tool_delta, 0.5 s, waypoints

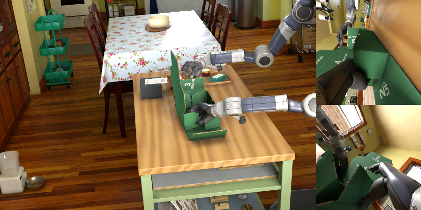R 97 734 1912, -47 57 -67, -6 -78 -62, 96, tips 12 -13 122, 22 105 124, 4 106 125, -12 106 121, -28 103 103. L 104 838 1664, -68 72 11, 8 22 -97, 0, tips 20 -56 115, 23 -65 125, 4 -70 125, -12 -71 122, -28 -73 109. Base. Camera 866, -3 40 91, 100 7 0

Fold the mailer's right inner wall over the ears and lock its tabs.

R514517523488499503500t507506502i500501500m500499500r500500500l500502499 L505500505500499501500t502485490i498520492m500500500r500500500l500500500 B500500500
